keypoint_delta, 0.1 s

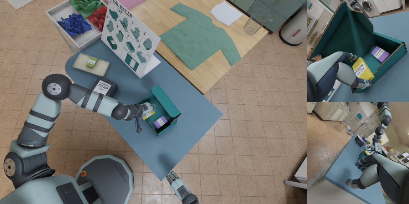R 134 828 -103, -13 97 20, -54 -24 81, 45, tips 13 11 104, 17 69 105, 4 68 105, -10 69 102. L 14 848 233, 0 100 0, -81 0 -58, 70, tips 13 -2 105, 20 -84 105, 5 -85 106, -9 -36 47. Base. Camera 1814, 5 94 33, 100 -6 0

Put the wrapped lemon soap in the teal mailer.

R501501500498498504503500497t500500500i500500500m500501500r500500500 L533510511512500510489500491t501488500i499510502m500503500r500500500 B500500500
